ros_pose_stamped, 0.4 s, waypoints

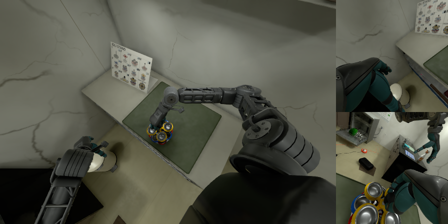R 394 -194 1030, 0 0 -100, 14 99 0, 24, tips 15 26 124, 24 64 126, 7 65 125, -10 43 56. L 527 102 1107, 0 0 -100, -100 0 0, 96, tips 15 12 123, 21 -106 124, 4 -106 125, -13 -107 122. Base. Camera 201 -48 1673, 29 -35 -89, -76 -65 0
right_pose: {position: {x: 0.3938, y: -0.1938, z: 1.0301}, orientation: {x: 0.069, y: 0.998, z: 0.001, w: 0.000}}
right_gripper: {position: 0.0239}
right_thumb: {thumb_x: 0.0153, thumb_y: 0.0259, thumb_z: 0.1243}
right_index: {index_x: 0.0240, index_y: 0.0644, index_z: 0.1256}
right_middle: {middle_x: 0.0066, middle_y: 0.0653, middle_z: 0.1251}
right_ring: {ring_x: -0.0100, ring_y: 0.0429, ring_z: 0.0560}
left_pose: {position: {x: 0.5266, y: 0.1021, z: 1.1068}, orientation: {x: 0.707, y: -0.707, z: 0.000, w: 0.000}}
left_gripper: {position: 0.0960}
left_thumb: {thumb_x: 0.0150, thumb_y: 0.0120, thumb_z: 0.1231}
left_index: {index_x: 0.0211, index_y: -0.1056, index_z: 0.1242}
left_middle: {middle_x: 0.0040, middle_y: -0.1062, middle_z: 0.1253}
left_ring: {ring_x: -0.0126, ring_y: -0.1069, ring_z: 0.1215}
base: {forward: 0.0000, left: 0.0000, turn_left: 0.000}

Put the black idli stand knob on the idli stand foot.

right_pose: {position: {x: 0.3923, y: -0.1952, z: 1.0206}, orientation: {x: 0.069, y: 0.998, z: 0.001, w: 0.000}}
right_gripper: {position: 0.0094}
right_thumb: {thumb_x: 0.0171, thumb_y: 0.0436, thumb_z: 0.1194}
right_index: {index_x: 0.0223, index_y: 0.0543, index_z: 0.1228}
right_middle: {middle_x: 0.0063, middle_y: 0.0574, middle_z: 0.1223}
right_ring: {ring_x: -0.0100, ring_y: 0.0430, ring_z: 0.0560}
left_pose: {position: {x: 0.5266, y: 0.1022, z: 1.1068}, orientation: {x: 0.707, y: -0.707, z: 0.000, w: 0.000}}
base: {forward: -0.0002, left: 0.0000, turn_left: 0.000}
